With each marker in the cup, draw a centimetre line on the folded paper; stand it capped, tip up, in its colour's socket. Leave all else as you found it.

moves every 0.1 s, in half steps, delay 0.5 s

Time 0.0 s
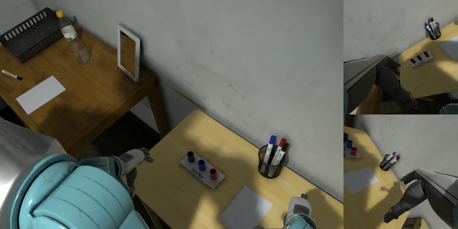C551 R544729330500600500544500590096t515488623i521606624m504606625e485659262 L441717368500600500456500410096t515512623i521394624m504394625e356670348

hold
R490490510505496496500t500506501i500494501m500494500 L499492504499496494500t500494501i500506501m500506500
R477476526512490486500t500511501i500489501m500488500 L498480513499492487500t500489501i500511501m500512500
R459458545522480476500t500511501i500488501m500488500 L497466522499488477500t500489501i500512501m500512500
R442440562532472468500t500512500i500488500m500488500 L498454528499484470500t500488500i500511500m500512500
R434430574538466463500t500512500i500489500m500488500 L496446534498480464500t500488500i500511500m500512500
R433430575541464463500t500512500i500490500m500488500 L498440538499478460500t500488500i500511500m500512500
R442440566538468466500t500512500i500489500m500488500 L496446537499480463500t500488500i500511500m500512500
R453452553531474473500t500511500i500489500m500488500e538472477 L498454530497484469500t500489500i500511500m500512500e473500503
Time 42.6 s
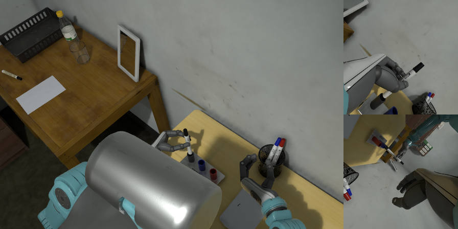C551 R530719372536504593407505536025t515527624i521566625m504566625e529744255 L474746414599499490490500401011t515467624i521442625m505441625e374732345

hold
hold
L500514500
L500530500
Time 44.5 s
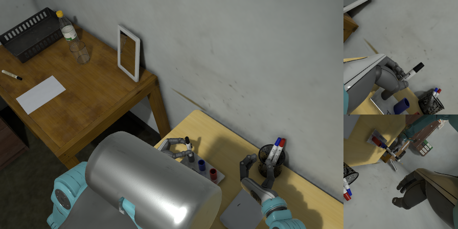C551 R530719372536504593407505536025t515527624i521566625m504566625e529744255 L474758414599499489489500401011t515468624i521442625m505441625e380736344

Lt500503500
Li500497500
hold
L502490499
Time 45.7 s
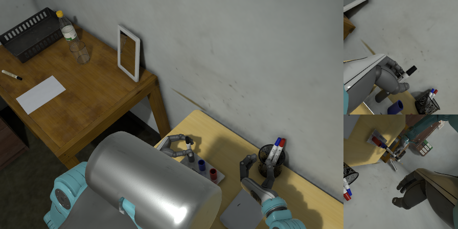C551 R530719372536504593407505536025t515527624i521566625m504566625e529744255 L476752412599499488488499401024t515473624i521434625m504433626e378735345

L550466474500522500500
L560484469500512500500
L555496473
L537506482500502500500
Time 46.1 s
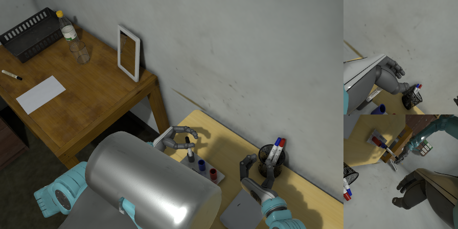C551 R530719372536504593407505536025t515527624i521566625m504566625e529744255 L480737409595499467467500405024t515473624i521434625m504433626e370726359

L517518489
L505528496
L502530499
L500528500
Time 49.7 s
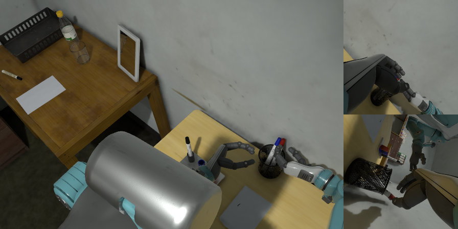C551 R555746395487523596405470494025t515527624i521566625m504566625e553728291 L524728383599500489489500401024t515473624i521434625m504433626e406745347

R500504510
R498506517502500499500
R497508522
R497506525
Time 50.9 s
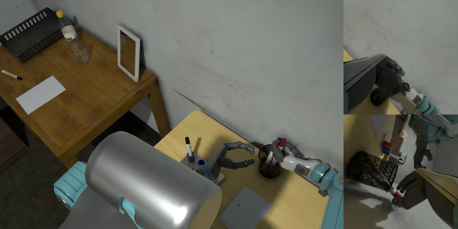C551 R555748402487522597405471493025t515527624i521566625m504566625e552725299 L524728383599500489489500401024t515473624i521434625m504433626e406745347

Rt500502500i500498500m500497500
Rt500505500i500496500m500495500
R499498498m500495500
Rt500504500i500496500m500494500
R500500500t500504500i500496500m500495500
Ri500496500m500494499
Rt500499500i500496500m500499499
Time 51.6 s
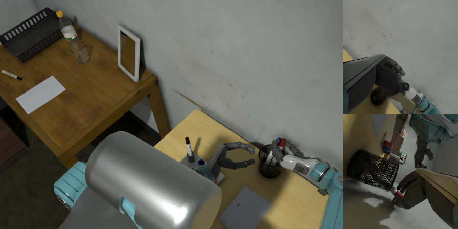C551 R555748402487522597404471494022t515528624i521565625m504565626e552724300 L524728383599500489489500401024t515473624i521434625m504433626e406745347

Rt500501500i501500500m500499500
Rt500506498i500499499m500499499
Rt501510497i500497498m500497499
Ri499496499
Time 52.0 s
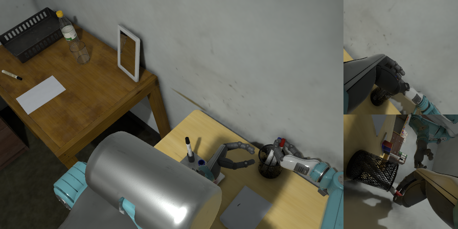C551 R555748402487522597404471494012t515532624i521560625m504559626e552725300 L524728383599500489489500401024t515473624i521434625m504433626e406745347

hold
Rt500507499
Ri500495498
hold
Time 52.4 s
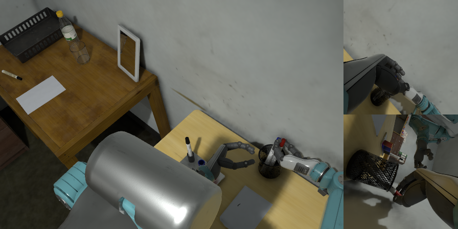C551 R555748402487522597404471494011t515533624i521560625m504558625e552724300 L524728383599500489489500401024t515473624i521434625m504433626e406745347

hold
hold
hold
hold
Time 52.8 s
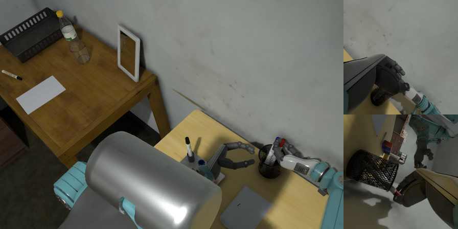C551 R555748402487522597404471494010t515534624i521560625m504558626e552724300 L524728383599500489489500401024t515473624i521434625m504433626e406745347

hold
R500494500t501511496i500494498m500495498
R500486500t501513496
R499470498502502499500t501514496i499492498m500494498
R495454496502506496500t501513496
R489440493504514489500
R483434488506520485500
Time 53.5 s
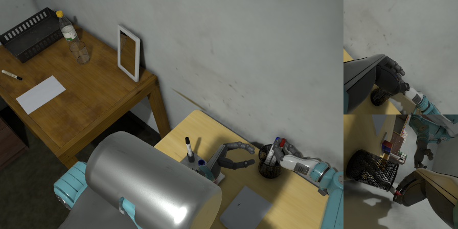C551 R555748402487522597404471494010t515533625i521559625m504558626e552724300 L524728383599500489489500401024t515473624i521434625m504433626e406745347

R478432484509524483500
R475434484511526479500e502520440
R471438482511528479500e506514445
R467444477511526479500
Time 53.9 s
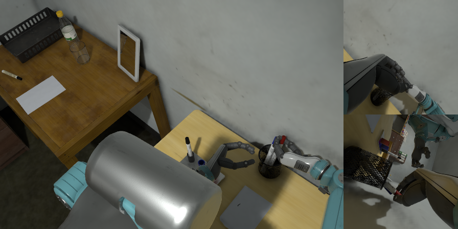C551 R554742402489522597404472495009t515534624i521559625m504558626e552726296 L524728383599500489489500401024t515473624i521434625m504433626e406745347

R458456462511522481500
R447466448509520485500
R439474438509516488500e460530442
R441480437507514489500e440536448
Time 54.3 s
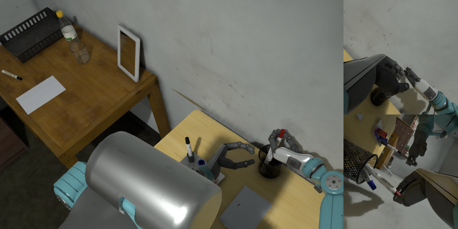C551 R551729399508517598402485511009t515534624i520559625m504557626e552732284 L524728383599500489489500401024t515473624i521434625m504433626e406745347

R452486448505512491500
R469488463504510492500
R484494482
R495498494t500513496i500492497
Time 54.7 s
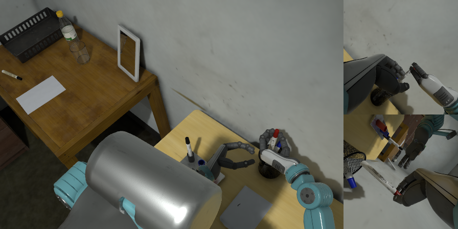C551 R543719392527508596404497527009t515534624i520559625m504557626e551735272 L524728383599500489489500401024t515473624i521434625m504433626e406745347

hold
R500502500
hold
hold
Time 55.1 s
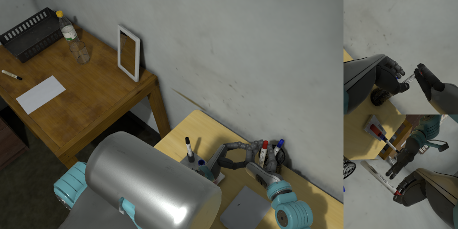C551 R534715381535502593406502535009t515534624i520559625m504557626e540741264 L524728383599500489489500401024t515473624i521434625m504433626e406745347

hold
L504500499
L510500500501500502500
L519498498501500504500
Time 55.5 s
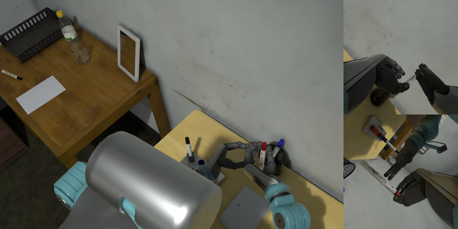C551 R533715380536502593407502536009t515534624i521558625m504557626e539741263 L524728383599500489489500401024t515473624i521434625m504433626e406745347

L524500499501500504500
L526500498
L526500498
L520500497
L513500500
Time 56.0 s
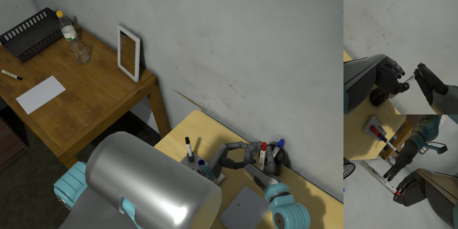C551 R533715380536502593407502536009t515534624i521558625m504557626e539741263 L526728382599501489489500401024t515473624i521434625m504433626e407745347

L506500501
hold
hold
hold
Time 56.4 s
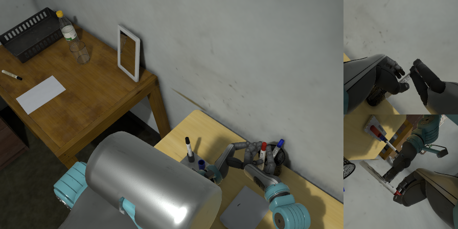C551 R533715380536502593407502536009t515534624i521558625m504557626e539741263 L531728382599502489489500401024t515473624i521434625m504433626e412745348

hold
L499502498t500494500i500504500m500506499
L499504498
Li500504500m500506500
L500502500t500496500i500505500m500504500
Lt500501500m499500500
Li500505500m500499500
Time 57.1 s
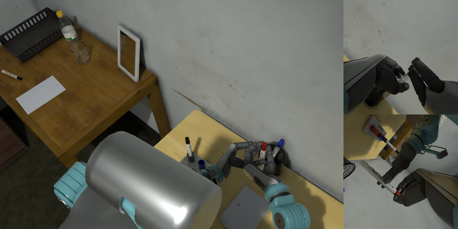C551 R533715380536502593407502536009t515534624i521558625m504557626e539741263 L532728382599502489489500401024t515473624i521434625m504433626e414745348

Lt500495498i500501499m500502499
Lt501490497i500503498m500504499
Lt501490497
Lt500492498i499504499
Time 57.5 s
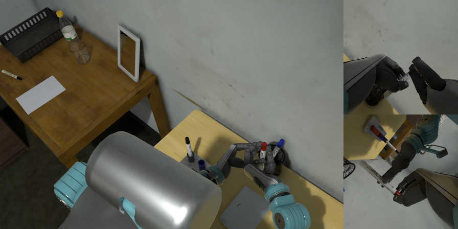C551 R533715380536502593407502536009t515534624i521558625m504557626e539741263 L532729382599502489489500401013t515468625i521440625m504440626e414746348

hold
Rt499513495
hold
hold
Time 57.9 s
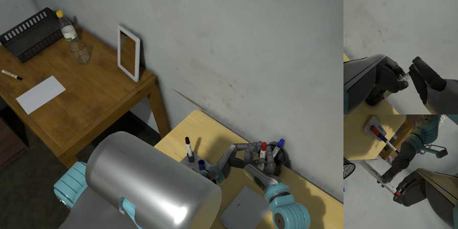C551 R533715380536502593407502536009t515534624i521558625m504557626e539741263 L532729382599502489489500401012t515467624i521440625m504440625e414746348

Rt501522492i499487495m501491496 Lt501484495i500509496m500506497
Rt503532486i499480491m501488494 Lt503474489i499517493m501510495
Rt503533485i499479491m501487494 Lt504467485i499520491m501512494
Ri499479490m501487493 Li499520491
hold
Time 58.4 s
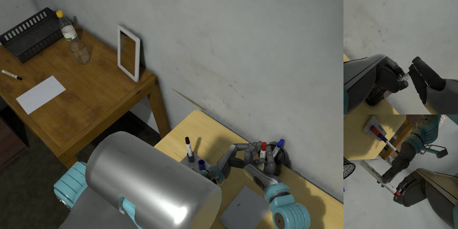C551 R533715380536502593407502536009t514534624i521558625m504557626e539741263 L532729382599502489489500401012t515467624i521440625m504440625e414746348

hold
L498500501
hold
hold
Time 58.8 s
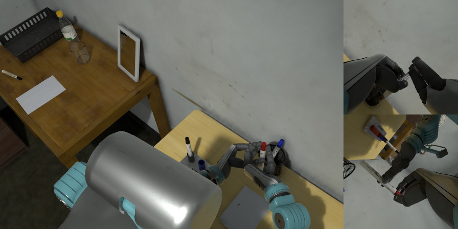C551 R533715380536502593407502536008t514535624i521558625m504557626e539741263 L532729382599502489489500401009t515465624i520441625m504441625e414746348

R502496499 L498504501
R502492499t504533484m500487494 L498506501
R500490500 L498508501
R500488500 L498512501
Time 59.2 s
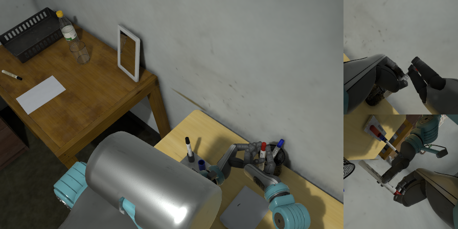C551 R533715380536502593407502536008t515535624i523558625m505557626e539741263 L532729382599502489489500401009t515465624i519441624m504441625e414746347

R500486500 L500514500
R502486499 L500514500
R500486500
L498516501
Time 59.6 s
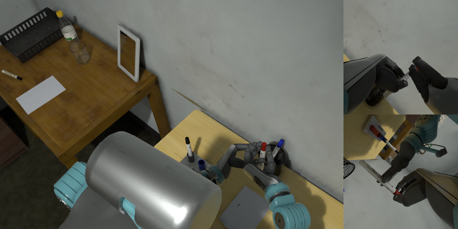C551 R533715380536503593407502536008t516535624i524558625m505557626e539741263 L532729382599502489489501401009t515465624i519441624m504441625e414746347

R499502498
Lt502469485
hold
hold
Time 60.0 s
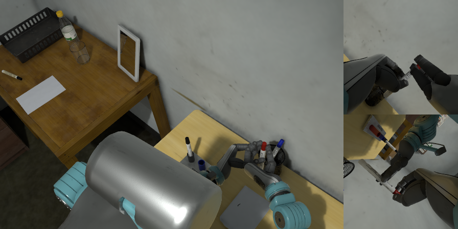C551 R533713380536502593407502536008t517535624i524558625m505557626e539741264 L532729382599502489489501401009t516465624i519441625m504441625e414746346

hold
hold
R500498500t502530486i496480491 L500502500t502472487i501519492m500511495
R500494500t502526489i496483493m500488494 L500506500t501476490i502516494m500509496
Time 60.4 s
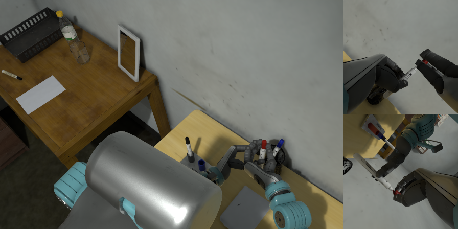C551 R533712380536502593407502536008t516535624i524558625m504558626e540741265 L532731382599502489489500401009t515465624i519441625m504441625e413746346

Rt501523491i496485494m500489495 Lt500479492i502514495m500508497
Rt501521492i497486494m501490495 Lt500481493i501512496m501507497
Rt501519493i499487495 Lt499482494i499511496
Rt501518494i499488496m501491496 Lt500483494i499510496
Ri499489496m500492496 Lt500484495i500509497m500507497
Rt500517494i499490496
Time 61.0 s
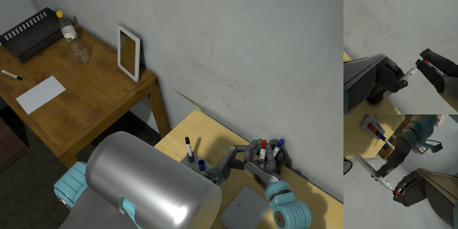C551 R533712380536502593407502536008t515535624i523558625m504557626e540741265 L532731382599502489489500401009t515465624i519441625m504441625e413746346

Lt500484495i500508497
Rm501493497 Lt500485495
hold
Rt500516495i500491497 L499502498503500500500t501486495i499506498m500506497
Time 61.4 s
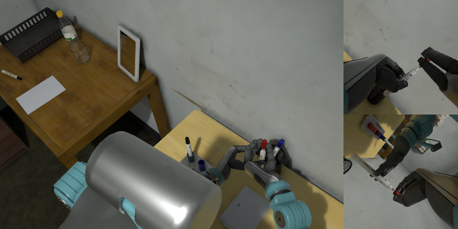C551 R533711380536502593407502536009t515534624i521558625m505557626e540741265 L532732382599502489489500401010t514466624i521441625m504440625e413746345

Rm500493497 L499508498504500502500t501487496
L492512493516502508500e486498508
L485512487532504515500t500488496
L480512480547506522500i500506498m501505498
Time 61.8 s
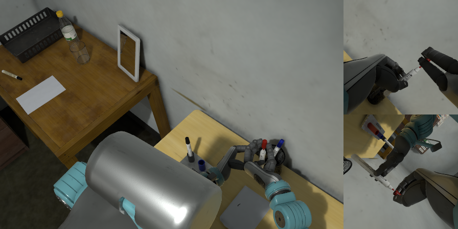C551 R533712380536502593407502536009t515534624i520558625m504557626e540741265 L532732382599502489489500401011t514466624i522441625m504440625e413746345

L478514479554508527500
L480516480556508527500
L485518484556508527500e470486546
L488520484556508527500
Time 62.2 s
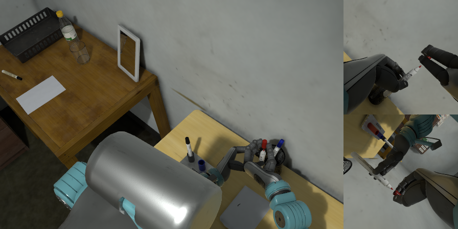C551 R533712380536502593407502536009t515534625i521558625m505557626e540741265 L531733381599505489488505401011t514466624i521441625m504440625e412746345

L487520487556508527500
R500500500 L489520486556510527500
L489522486556510527500
L489522486556508527500e490482546
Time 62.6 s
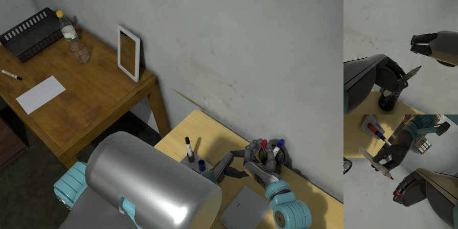C551 R533712380536502593407502536009t515534625i521558625m505557626e540741265 L527737377596527490480537409011t514466624i521441625m504440625e405744351

L489522483556508527500t501489497
L491522485556510527500
L493520485555514526500
L497518487554516524500
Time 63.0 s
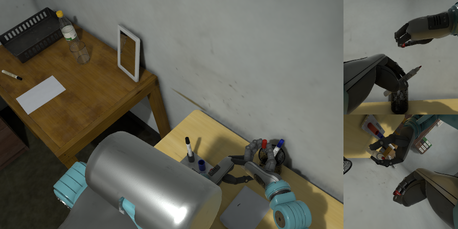C551 R533712380536502593407502536009t515534625i521558625m505557626e540741265 L524742374588547500465565433011t514466624i521441625m504440625e401741360

L500518487556518523500
L500518487557520524500e514474550
L500518487556520523500e518472552
L500518487556520523500
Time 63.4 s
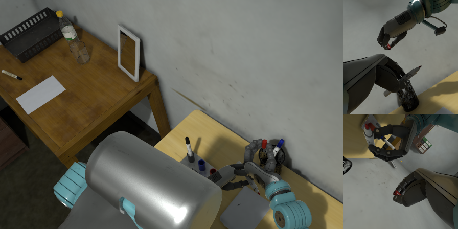C551 R533711380536502593407502536009t515534625i521558625m505557626e540741265 L521747372578560517448578465011t515467624i521441625m504440625e399738368

L500520487556520523500
L500518487556518523500
L500520487556518523500
L499520486555520526500
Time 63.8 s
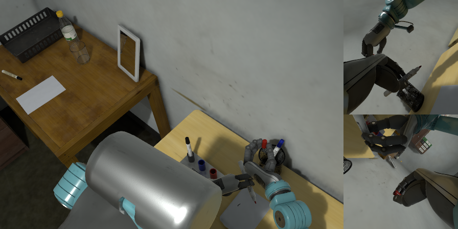C551 R533711380536502593407502536009t515534625i521558625m505557626e540741265 L521751370571562533433574504011t515467624i521441625m504440625e401733377

L500520487555520526500e539470538
L500520490553518522500e539474531
L498524491545516519500e533484520
L499524493530510512500e523494510
